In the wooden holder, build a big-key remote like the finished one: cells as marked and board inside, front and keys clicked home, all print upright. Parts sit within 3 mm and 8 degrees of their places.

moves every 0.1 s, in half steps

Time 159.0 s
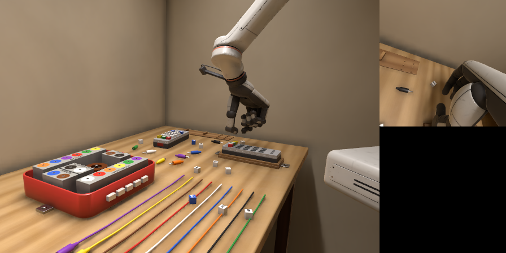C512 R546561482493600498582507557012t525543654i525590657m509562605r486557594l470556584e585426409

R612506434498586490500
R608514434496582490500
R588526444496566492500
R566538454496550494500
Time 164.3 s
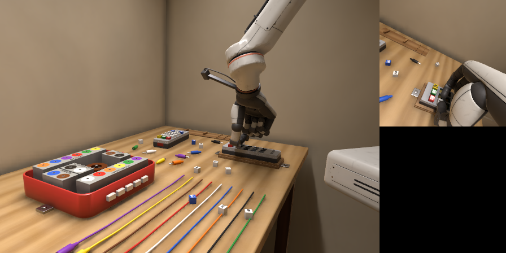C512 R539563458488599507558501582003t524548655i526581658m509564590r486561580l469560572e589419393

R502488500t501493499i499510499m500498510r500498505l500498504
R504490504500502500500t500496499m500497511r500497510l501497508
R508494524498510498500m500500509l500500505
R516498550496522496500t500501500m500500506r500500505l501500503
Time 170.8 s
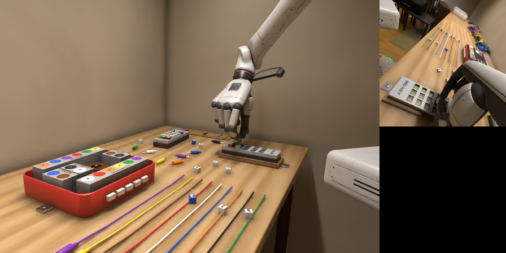C512 R539560462507600497444501417000t524550655i526579657m510564589r485561579l469559572e592433425

R506506492514494510500
R504506496508498506500
R502508498
R502506498
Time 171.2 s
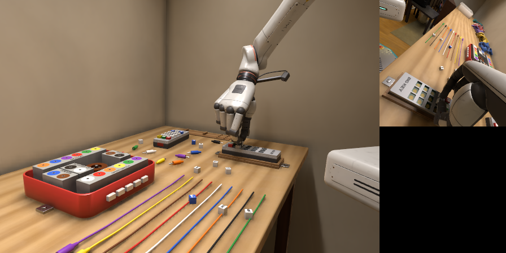C512 R539562462502600504446504416000t524550655i526579657m510564589r485561579l469559572e594430422

R502504500
R502504500
hold
hold
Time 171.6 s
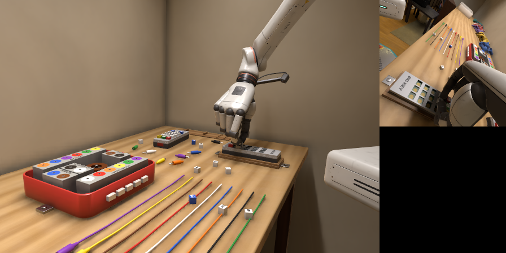C512 R539563462502600504446504416000t524550655i526579657m510564589r485561579l469559572e593431423

R502500498
hold
Rt502510495i502492496
Rt501503499i501497499
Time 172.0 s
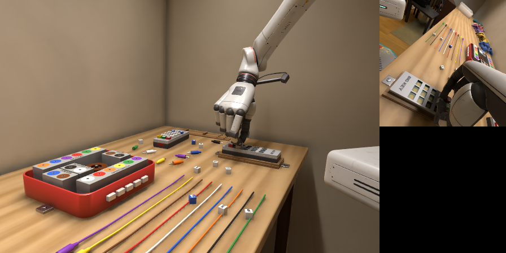C512 R539563462502600504446504416000t524550655i526579657m510564589r485561579l469559572e593431423

Rt500499500i500501500
R502500498502498500500i499502500
R504498498t500497500i499503500
R502492498t500497500i499504501
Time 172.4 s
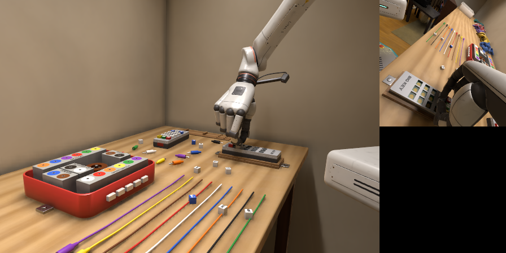C512 R539563462502600505446505416003t524548655i526580657m510564589r485561579l469559572e593430423

R502488500t500494500i499508500m500499503r500499502l500499502
R500486500500502500500t500494500i499509500m500499508
R496490504500506500500t500497500m499499508r500497508l500499506
R482494518498522502500m499500509r500498506l502496506
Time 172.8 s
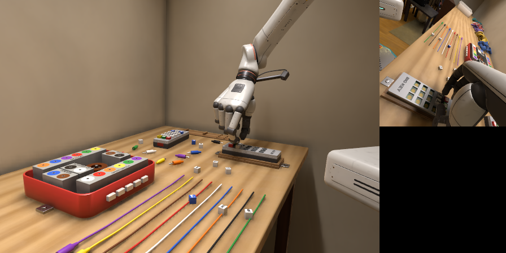C512 R538561463502600504443505418012t524542655i525590657m509563597r486558585l469558576e594430422

R464496536498542502500m499500508l501498508
R442498554498564502500m500500503r500500503
R426498568498582504500m500500503r500500503l500501504
R420502574500588506500m500500503r500500503
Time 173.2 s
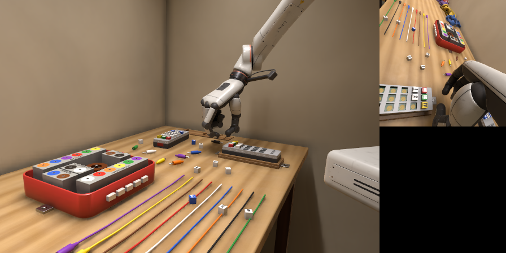C512 R524561475503600500410503457012t524543655i525591657m509562602r486558590l469556583e593432425

R422508572502586506500m500500503r500500503l501500502
R436522558502572506500m500500502r500500503
R452532544504554506500
R474534524504530504500r500499502
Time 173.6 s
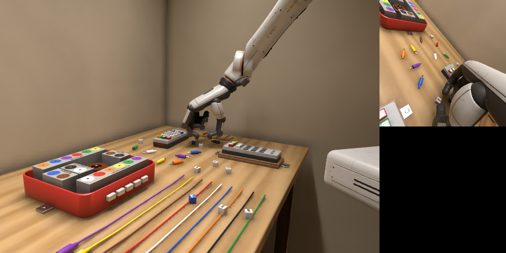C512 R511567487502600498400502503012t524543655i525591657m509562605r486558593l470556584e589436426

R492524508m500500501
R500512500506502504500
hold
hold
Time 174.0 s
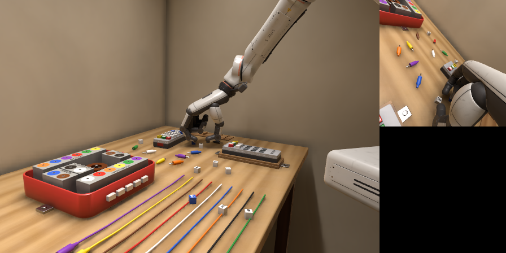C512 R511570487500600500400500505012t524543655i525591657m509562605r486557594l470556584e588437427

R502498500500500500500
hold
hold
R502502496t500503500i500497500
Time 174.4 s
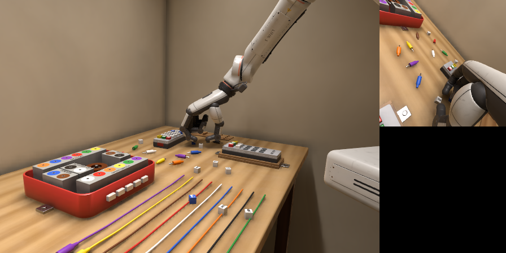C512 R511570487500600500400500505012t524543655i525591657m509562605r486557594l470556584e588437427

R500506494500498500500t500505500i500494500
hold
R500502498t500503499i501494499
Rt500502499i501494499
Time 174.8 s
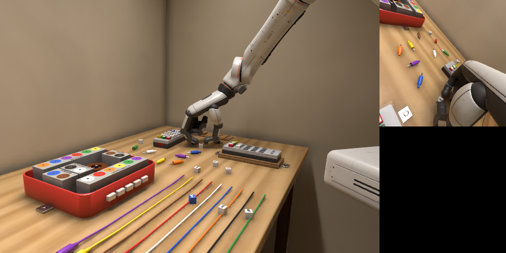C512 R510571487501600500400501504004t524548655i525585657m509562605r486557594l470556584e587437427

Rt500502500i501494500
Rt500503500i500495500
Rt500503500i500495500
Rt500504500i500495500
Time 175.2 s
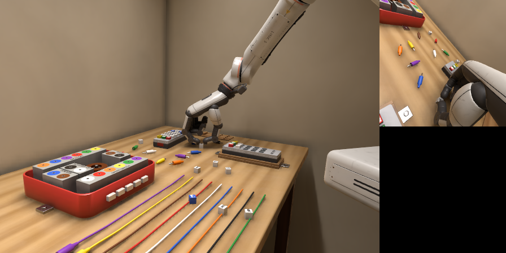C512 R510571487501600500400501504000t524550655i526579657m509562605r486557594l470556584e587437427

R502496498t500501499i500498499
R506486496500496500500t501506497i501494496m500500497r500501497l501500498
R512472492500490500500t501510494i502490493m500499495r500500496l501500496
R530456482498474500500t501511494i502489493r500500496
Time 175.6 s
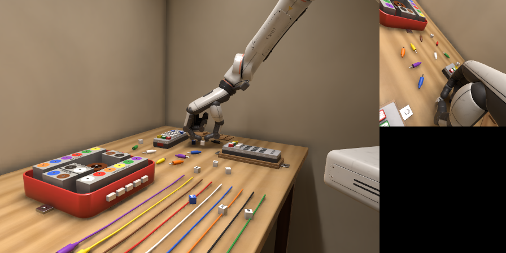C512 R511568486501600500400501501000t524550655i526579657m509562603r486557591l470556583e588436426

R548450468496458500500t501513494i502488494m500500495r500500496l501501496
R566454458496442500500m500500495r500500496l501501496
R578464450494428498500r500501496
R582478446492424496500t502513494m500500496r500501496l500501497
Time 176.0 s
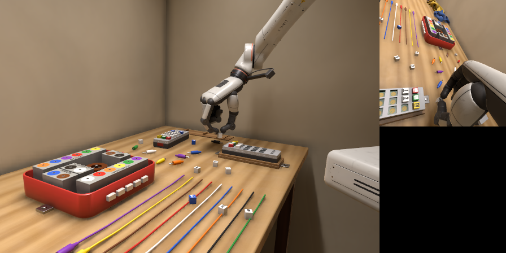C512 R526558476500600499411500454000t524550655i526579657m509561596r486557586l470557577e594432425

R580494446492426494500m500500496r500501496l500501497
R570502452492434492500
R556504462494446492500m500501496r500501497l500501497
R534506476494468494500
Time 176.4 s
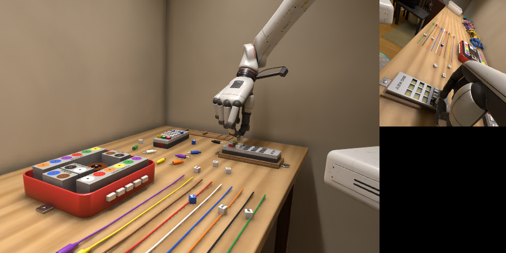C512 R540559467504600498440501420000t525550655i526579658m509562591r486558582l469558574e594432426

R518506488496484496500m500501497r499502498l500501498
R508502496m500502498r499502498
R504498498498498498500
R502498498
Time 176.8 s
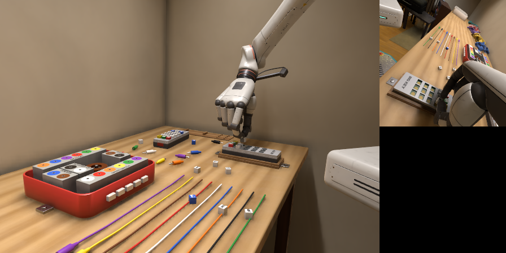C512 R541559466505600497444500417000t525550655i526579658m509564589r486560580l469559573e594433427

hold
hold
hold
R502500498502492502500
R502502498504484504500
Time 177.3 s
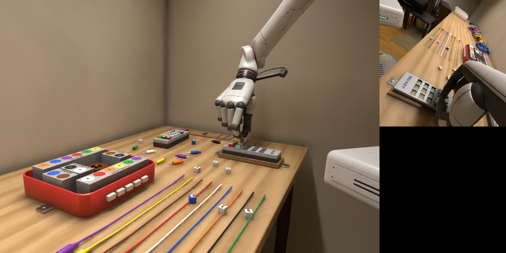C512 R541559466505600497445500416000t525550655i526579658m509564589r486560580l469559573e593434427

R502506498504482506500
R502508498504484506500
R502508498504486504500
R502508498504488504500
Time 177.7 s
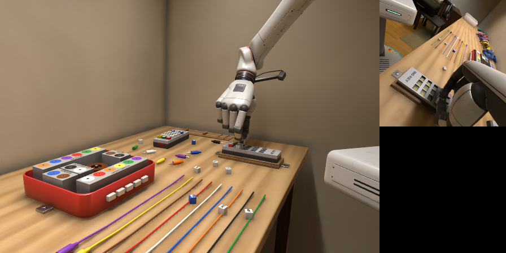C512 R541561466501600501456501410000t525550655i526579658m509564589r486560580l469559573e592434427

R502506498
R502506498500498500500
R502506500
R502506500
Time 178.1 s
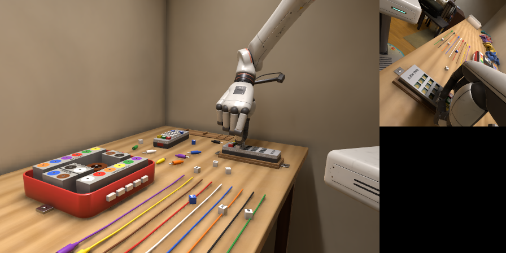C512 R541563466500600501459501409000t525550655i526579658m509564589r486560580l469559573e592435427

hold
hold
Rt500506497i501494497
R502502498t500501500i500499500
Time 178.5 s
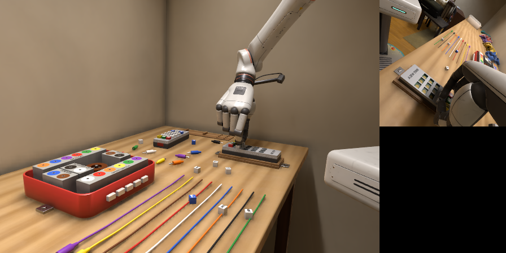C512 R541563466500600501459501409000t525550655i526579657m509564589r486560580l469559573e592435428

Rt500499500i500501500
R502498500t500498500i500502500
R502494500t500497500i499504501
R502490500t500497500i499504501
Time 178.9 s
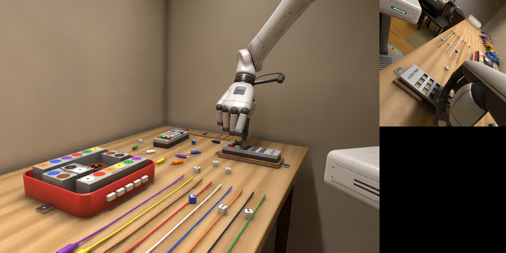C512 R541563466500600501459501409003t524548655i526580657m509564589r486560580l469559573e592435427

R502488498t500493500i498511500m500498506r500500504l501498503
R500488496500502500500t500495499i499509499m500497510r500498505l501496505
R496492484500512500500t500498499m500497511r501496507l501497508
R490496468500526500500m499500509r500498508l500499504
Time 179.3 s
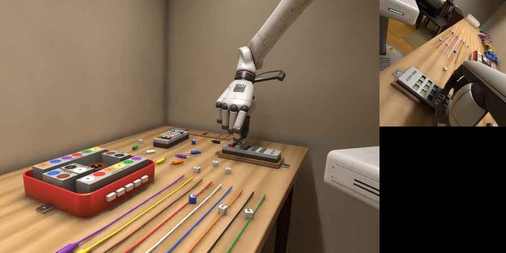C512 R540561465501600501456501410012t524542655i525590657m509561598r486558585l469556578e593433426

R480498444500546502500m499501506l501500503
R470496424500564502500i500499500m500500503r499501505l501500502
R466496412500574502500m500500503r500500503l501500502
R466498410500576504500r500500503l500500503
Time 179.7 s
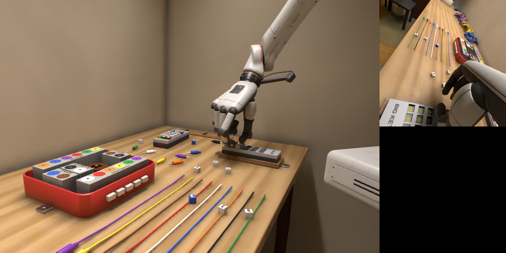C512 R534561450502600500422502438011t524543654i525591657m509561604r486557592l470556582e597424414

R472504418500568504500
R476508428500562504500l500500502
R478514438500554504500
R484526450502542504500
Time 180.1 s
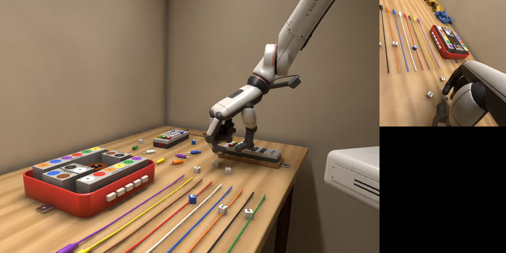C512 R528563434501600499402501481011t524543654i525590657m509561605r486557594l469556584e601417400

R490532462502530502500
R498528482502514502500
R502518494500504502500
R502506500
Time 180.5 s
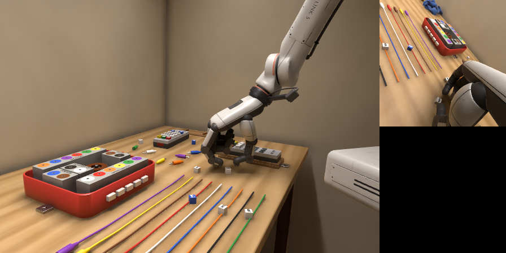C512 R526570429501600500400501495011t524543654i525590657m509561605r486557594l469556584e598417399

R502500500
hold
hold
R500504498500498500500t500504500i501495499
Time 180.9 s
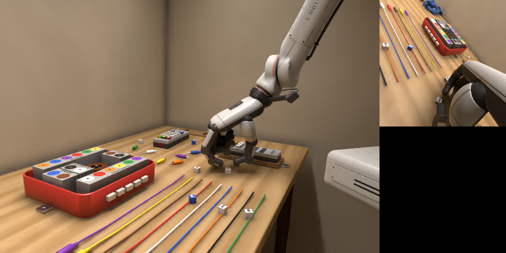C512 R526570429500600500400500494011t524543654i525590657m509561605r486557594l469556584e598417399

R500508498500496500500
R500506498500496500500t500504500i501495500
Rt500503500i500495500
R502500500
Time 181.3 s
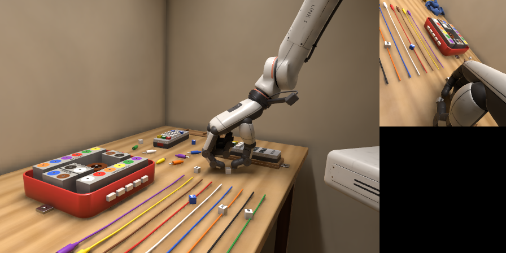C512 R526571429501600500400501492003t524548654i526584657m509561605r486557594l469556584e597418400

Rt500502500i500495500
Rt500503500i501495500
Rt500503500i501495500
Rt500504500i501495500
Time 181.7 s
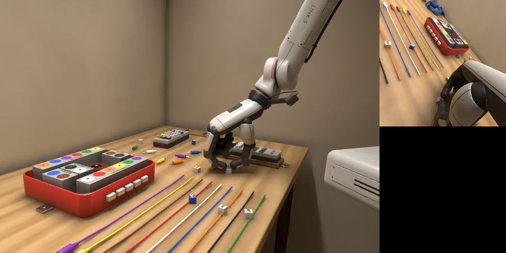C512 R526572429501600500400501492000t524550655i526580657m509561605r486557594l469556584e597418400

R502496498t500501499i500498499
R502484500t501505497i501494496m500500497r500500497l501500498
R498468504t501509495i501491494m500500495r500500496l501501496
R484454520500508496500t502511495i502490494r500500496
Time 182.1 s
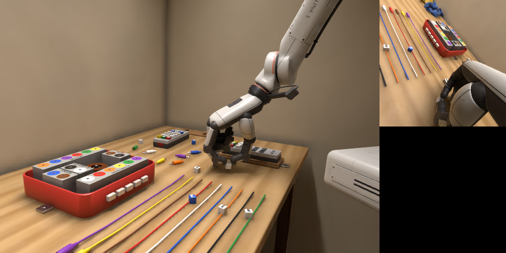C512 R526567429501600500400501493000t524550655i526579657m509562601r486557591l470556581e599417398

R468448536500514492500t502513494i502489494m500500495r500500496l501501496
R460458544500520490500m500500496r500500496l501501497
R460476546500522488500t501513494m500500496r500500496l501501497
R456484546500524490500m500500496r500501496l500501497
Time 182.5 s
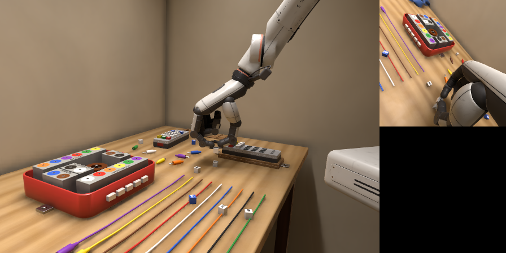C512 R517560439509600499401509508000t524550655i526579657m509562596r486557586l470558577e599416396

R458486546500526490500m500500496r500501496l500501497
R462490542498528492500m500500496r500501496l500501497
R468494534498530494500m500500496r500501496l500501497
R472498528500532494500
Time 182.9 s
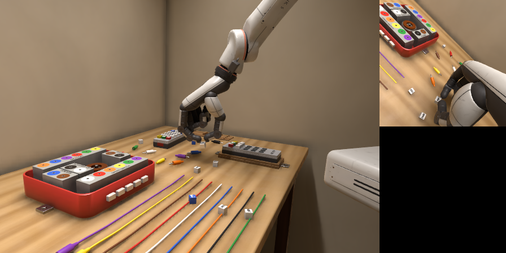C512 R509558448515599494406516529000t524551655i526579657m509562591r486558581l469559573e593419399

R472498528500534494500m500502498r499502498
R472498526498534494500
R474498524498536496500
R478498516500538496500m500501499r500502499
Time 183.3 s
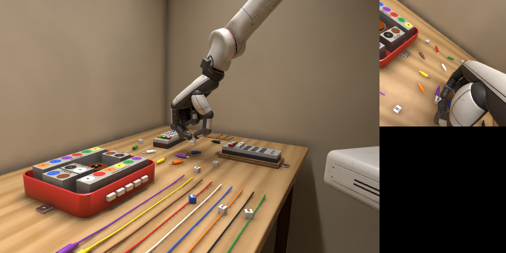C512 R503558453517598488417521552000t524551655i526579657m509564590r486560580l469559573e587422401

R480498512500538496500
R480500510498540496500
R484500510498544498500
R490498506500548498500
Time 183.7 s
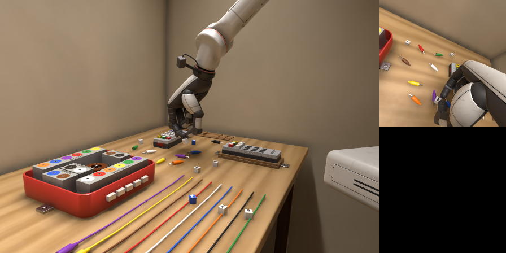C512 R498558455515597481435524573000t524551655i526579657m509564589r486561580l469559573e583425402

R492498500500552498500
R494498498500556500500
R504500496500564500500
R512498494500572500500
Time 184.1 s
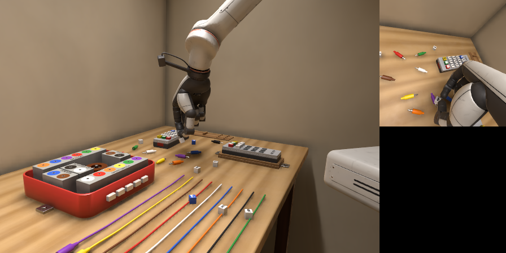C512 R497558456504597476479524595000t524551655i526579657m509564589r486561580l469559573e580426400

R524500494502580500500
R536500494504584498500
R548500496504584496500
R556500498506584496500
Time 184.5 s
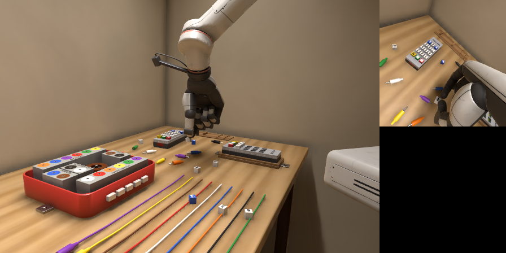C512 R503558456489598482539521590000t524551655i526579657m509564589r486561580l469559573e577427398

R564500500506586494500
R566500498506586492500
R570502498504586492500
R576502498504588490500
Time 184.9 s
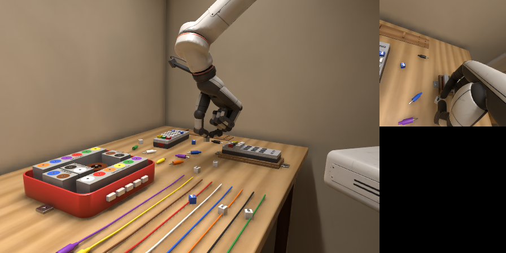C512 R517558457485599496586515549000t524551655i526579657m509564589r486561580l469559573e575429399

R576500496502586488500
R576502490500588488500
R574502488498586488500
R572502486494584488500
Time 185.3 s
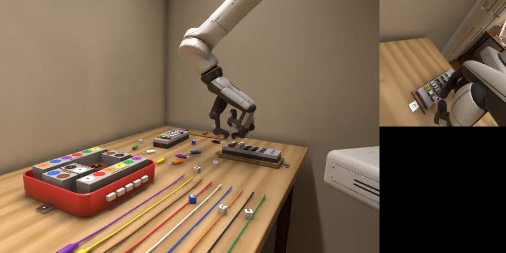C512 R533558457493600506599507486000t524551655i526579657m509564589r486561580l469559573e574432405

R562502484494578490500
R554504482494568490500
R536504486494546494500
R520504490496524498500
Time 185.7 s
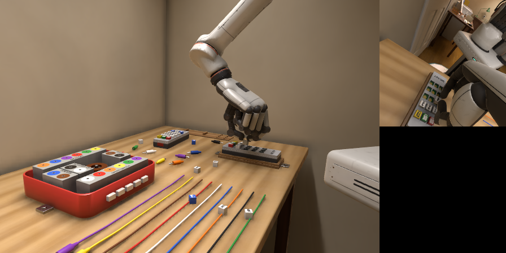C512 R542559454501600504584502446000t524551655i526579657m509564589r486561580l469559573e576434412

R510504494496510498500
Rt502511495i502491496
Rt502507497i501494498r499501499l500501499
Rt501506497i500495498
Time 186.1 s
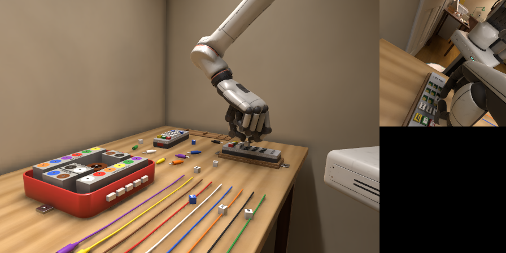C512 R543560454502600503583500444000t524552655i527579658m509564589r486561580l469559572e576434413

R502498498502498500500
R500500494510492494500
R496502490520484486500i501494497l501499500
R494504486524482482500
